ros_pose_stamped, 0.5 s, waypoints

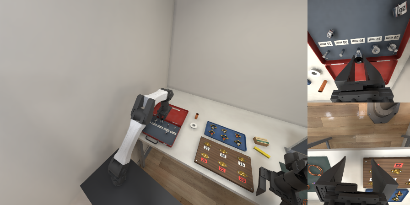R 397 -302 76, 1 -1 -100, 1 100 -1, 75. L 520 340 59, 12 1 -99, -11 99 -1, 24. Camera 22 51 713, 62 46 -64, 60 -80 0
right_pose: {position: {x: 0.3968, y: -0.3021, z: 0.0761}, orientation: {x: 0.006, y: 1.000, z: -0.007, w: 0.007}}
right_gripper: {position: 0.0750}
left_pose: {position: {x: 0.5198, y: 0.3396, z: 0.0586}, orientation: {x: -0.057, y: 0.997, z: 0.000, w: 0.059}}
left_gripper: {position: 0.0244}

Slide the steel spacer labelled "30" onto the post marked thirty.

right_pose: {position: {x: 0.3968, y: -0.3022, z: 0.0760}, orientation: {x: 0.006, y: 1.000, z: -0.007, w: 0.007}}
left_pose: {position: {x: 0.5194, y: 0.3395, z: 0.0512}, orientation: {x: -0.057, y: 0.997, z: 0.000, w: 0.059}}
left_gripper: {position: 0.0219}
